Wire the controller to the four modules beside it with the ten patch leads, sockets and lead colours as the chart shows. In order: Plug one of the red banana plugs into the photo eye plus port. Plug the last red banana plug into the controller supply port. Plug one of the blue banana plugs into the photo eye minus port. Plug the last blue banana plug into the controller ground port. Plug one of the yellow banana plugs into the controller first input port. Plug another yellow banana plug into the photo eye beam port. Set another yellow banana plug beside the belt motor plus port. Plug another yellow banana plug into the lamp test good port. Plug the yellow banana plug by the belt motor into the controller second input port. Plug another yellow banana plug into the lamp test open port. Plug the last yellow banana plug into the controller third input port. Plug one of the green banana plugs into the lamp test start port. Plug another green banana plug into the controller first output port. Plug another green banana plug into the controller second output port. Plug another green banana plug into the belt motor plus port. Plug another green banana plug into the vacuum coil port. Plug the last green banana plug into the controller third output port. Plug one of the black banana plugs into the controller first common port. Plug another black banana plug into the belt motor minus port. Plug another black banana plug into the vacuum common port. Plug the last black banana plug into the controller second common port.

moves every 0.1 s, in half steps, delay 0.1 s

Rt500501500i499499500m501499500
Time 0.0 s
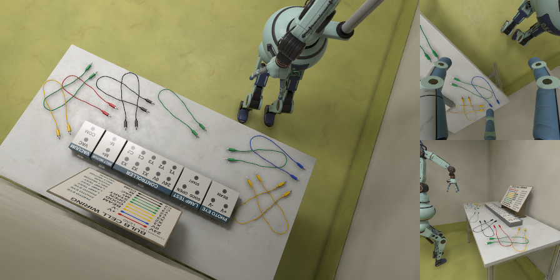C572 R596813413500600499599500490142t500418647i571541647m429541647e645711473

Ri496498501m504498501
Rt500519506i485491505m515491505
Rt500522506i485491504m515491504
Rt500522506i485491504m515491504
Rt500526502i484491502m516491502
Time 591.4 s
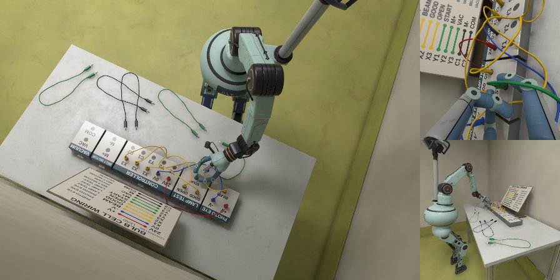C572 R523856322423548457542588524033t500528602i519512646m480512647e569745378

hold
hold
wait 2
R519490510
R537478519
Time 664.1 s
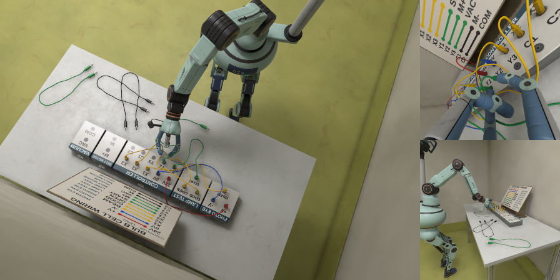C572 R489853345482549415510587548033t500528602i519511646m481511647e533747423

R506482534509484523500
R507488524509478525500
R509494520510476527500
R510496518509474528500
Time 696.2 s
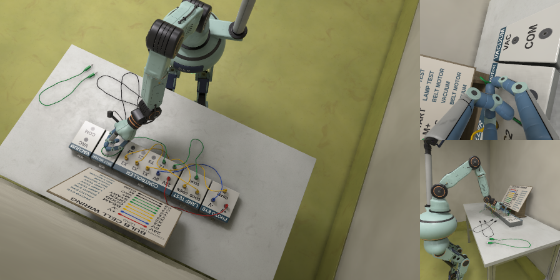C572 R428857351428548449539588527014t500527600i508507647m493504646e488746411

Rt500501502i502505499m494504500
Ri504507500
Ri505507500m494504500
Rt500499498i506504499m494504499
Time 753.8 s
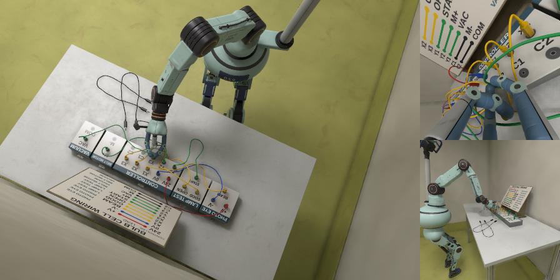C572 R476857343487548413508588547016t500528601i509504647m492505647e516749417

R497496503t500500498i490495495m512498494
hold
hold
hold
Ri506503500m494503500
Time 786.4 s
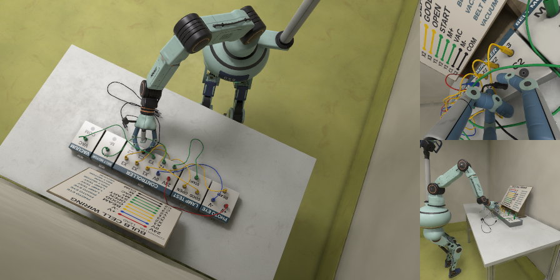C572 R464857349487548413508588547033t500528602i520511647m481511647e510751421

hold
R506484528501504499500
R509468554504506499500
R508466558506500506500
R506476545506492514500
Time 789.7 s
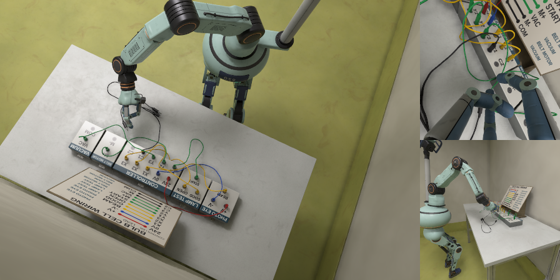C572 R453855377512563423405485473033t500528602i520511647m481511647e501750437

R489506509500472525500
R489504506500472525500
R489504506500472525500
R489506506500472525500
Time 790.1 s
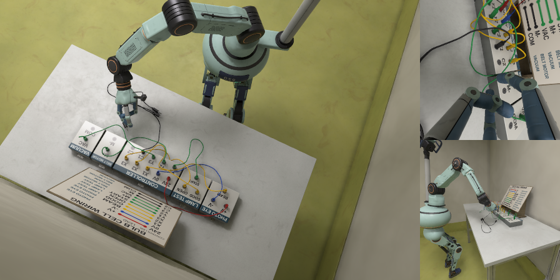C572 R450856378516565426417468454033t500528602i520511647m481511647e499752438

R490508507500472525500
R489506509500470525500
R487506507499470524500
R487506507500470523500
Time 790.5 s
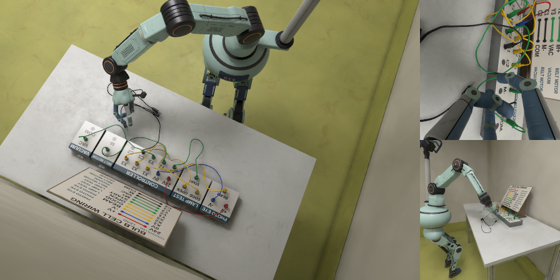C572 R448857380519569430441452436033t500528602i520511647m481511647e497755438

R489506506502470524500
R489506506500470525500
R490506507500470523500
R489506509500470523500
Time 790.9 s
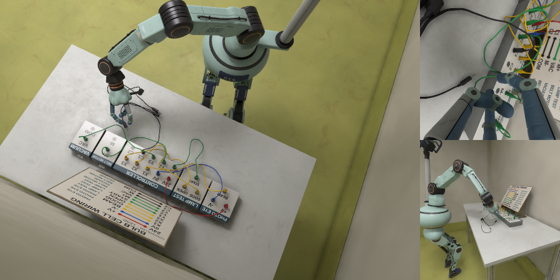C572 R445859382521573435463444426033t500528602i520511647m481511647e496757438

R487508507500470523500
R487508507500470523500
R489508506500468523500
R487508507502468521500
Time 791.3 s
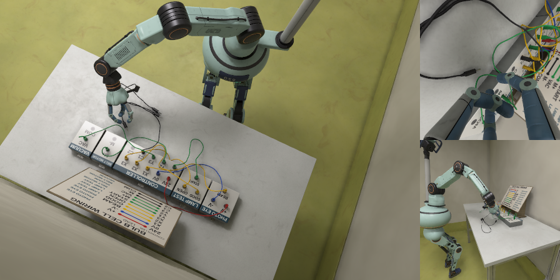C572 R443861384523577440491440420033t500528602i520511647m481511647e495759438

R489510509500468520500
R490510507500468520500
R492512506500468520500
R494518503500470517500
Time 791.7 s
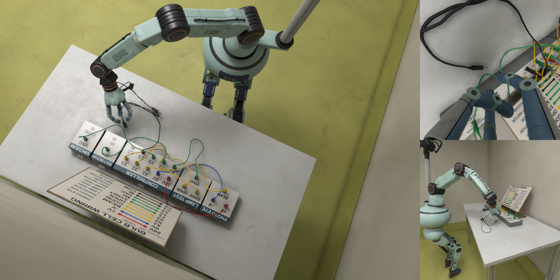C572 R440863385524581446521441422033t500528602i520511647m481511647e493762437

R497530500502478510500
R500536500503490503500
R500524500
R500508500500500500500
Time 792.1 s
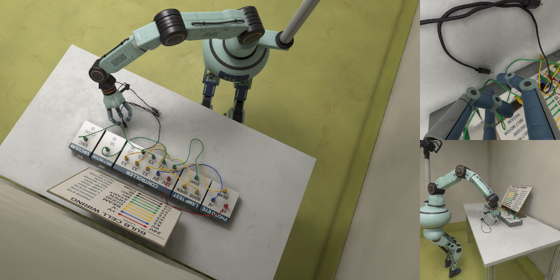C572 R440869386526583451538444426033t500528602i520511647m481511647e491767436

hold
hold
R500522500
R500542500
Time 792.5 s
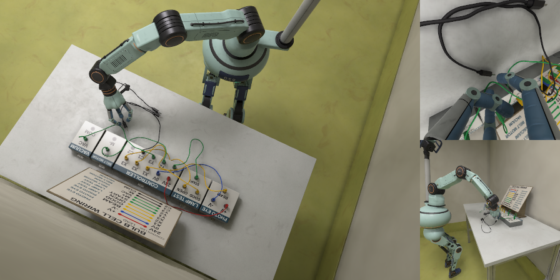C572 R440870386526583451538444426033t500528602i520511647m481511647e491767436

R501544499500498500500
R501530499
R500518500500500500500
hold
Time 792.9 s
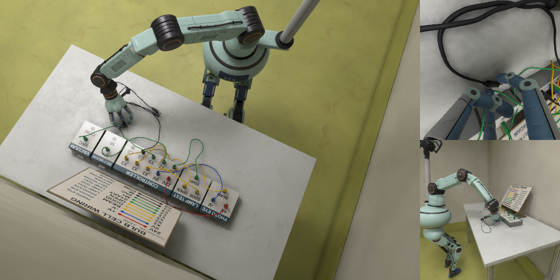C572 R440878386527583451539444427033t500528602i520511647m481511647e489773435

Rm499501500
Rm498500500
Ri494497501
Ri487493493m499500500
Ri491495496m507495500
Ri496497499m513492493
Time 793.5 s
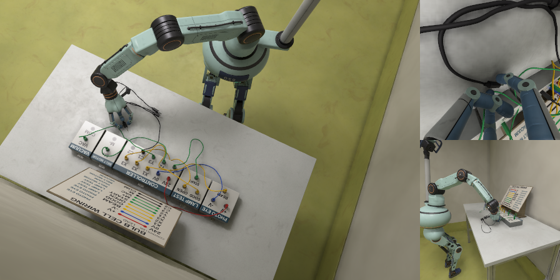C572 R440879386527583451539444427030t500528602i515509646m480512647e489773435

Ri490494495m499500500
Ri488493492m506496501
Rm510494497
Ri493497496m514492494
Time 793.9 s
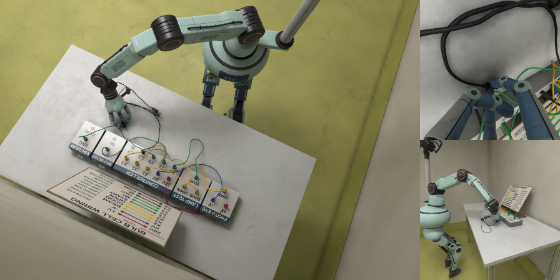C572 R440878386527583451539444427020t500528602i507504642m484509646e489773435

R501504499i494501498
Rt500500497i494503498m512492493
Rt500499497i493504498
Ri493505499m510491494
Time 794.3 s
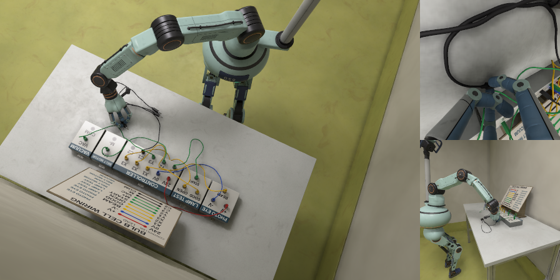C572 R440878386527583451539444427019t500528602i508500641m486508646e489773435

hold
R500500500i493505499m510490494
R500488500m511490493
R500470500
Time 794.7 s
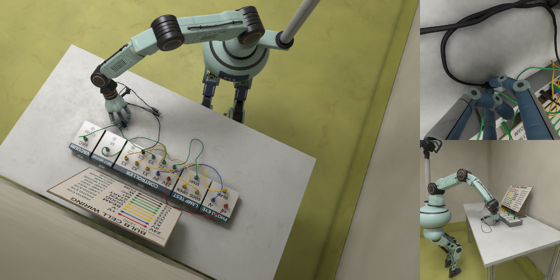C572 R440878386527583451539444427018t500527599i509502643m487506645e489773435

R500456500t500501502m510496494
R500454500i494499497m508500496
R500470500i495496497m507503498
R500490500t500500498i496495497m506504499
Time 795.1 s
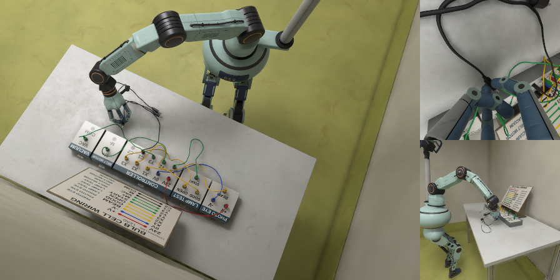C572 R440870386527583451539444426017t500528601i507507643m488499643e491768436

Rm506504499
Ri495495497m506504499
hold
R500518500
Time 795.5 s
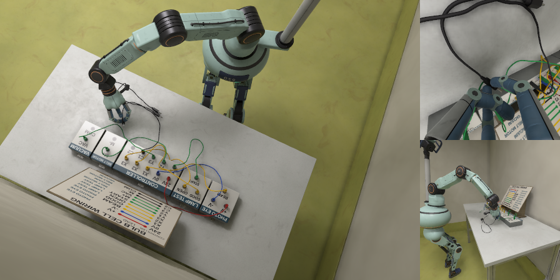C572 R440869386527583451539444426017t500528599i509504643m488501644e491767436

R500540500
R500544500
R501536501
R501520501
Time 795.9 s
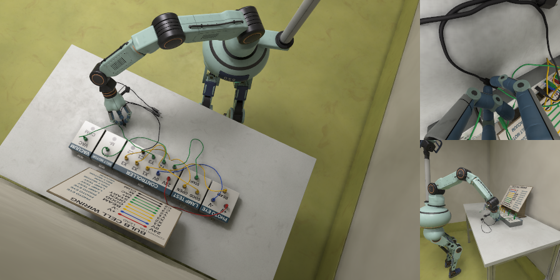C572 R440875386527583451539444426017t500528599i510503644m489502644e490771435

R500508500
hold
hold
Ri503502500m496503500
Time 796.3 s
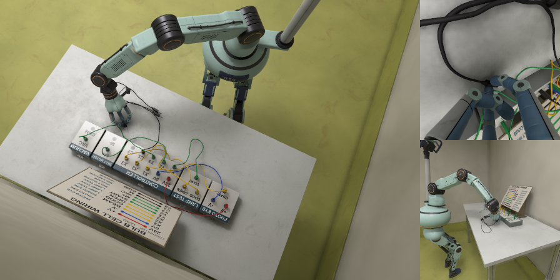C572 R440878386527583451539444427018t500528599i510503644m489504645e489773435

Ri506504499m494503499
Ri506503499m494503499
Rt500500501i506504499m493503499
Ri507505502m494504502
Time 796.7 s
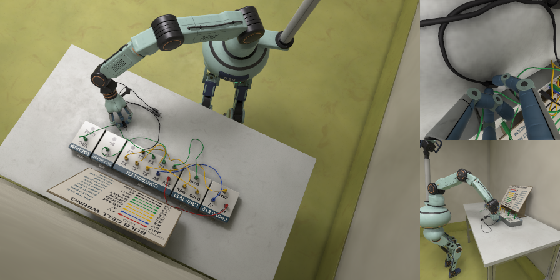C572 R440878386527583451539444426025t500528599i515506643m484507644e489773435

Rt500500502i505504503m497504503
Rt500500502i502503503
Rt500500502m501501501
hold
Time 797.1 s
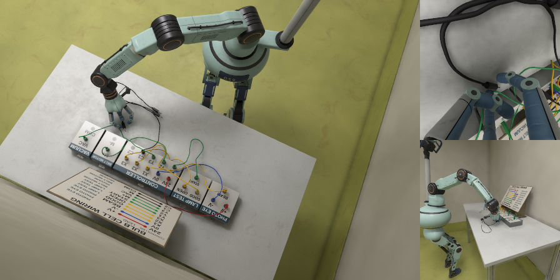C572 R440878386527583451539444426034t500528601i521511646m479511646e489773435

hold
R500482500
R500466500
R500462500
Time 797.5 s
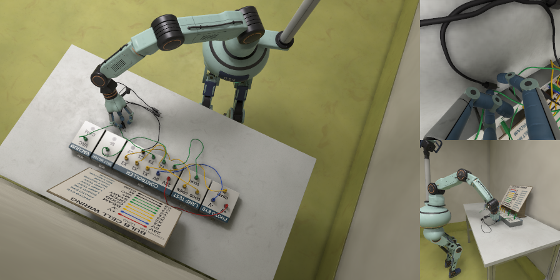C572 R440877386527583451539444427033t500528602i520511646m480511646e489772435

R500470500
R500482500
R500496500
hold
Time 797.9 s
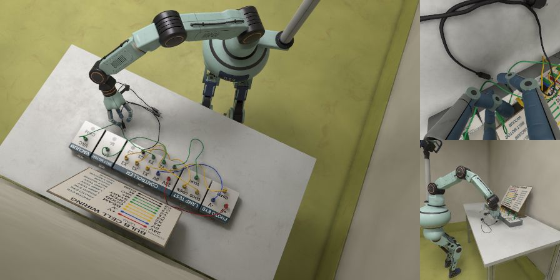C572 R440870386527583451539444426033t500528602i520511646m480511646e491768436

hold
R497510497500512500500
R493522496500522500500
R494528497500522500500
R500530500500518500500
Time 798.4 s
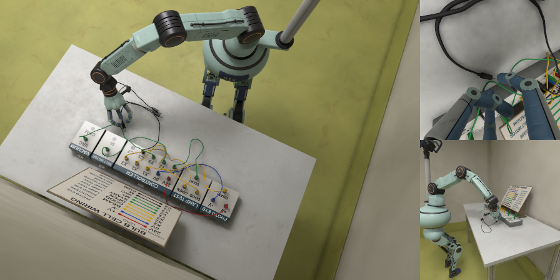C572 R439872385523583449532444424033t500528602i520511646m480511646e491768436

R503528500
R500522500
R500512500
R500504500
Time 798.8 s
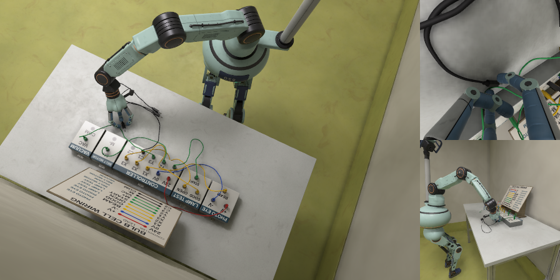C572 R439878385519583447526444421033t500528602i520511646m480511646e490770435

hold
hold
Ri492496500m507495500
Ri487493493m513492493
Ri487493493m513492493
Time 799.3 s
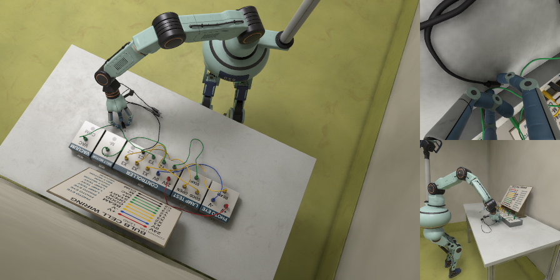C572 R439878385518583447526444421032t500528602i519511646m481512646e490770435

Ri487493492m513492493
Ri488493492m512492492
Rm512492492
Ri488496492
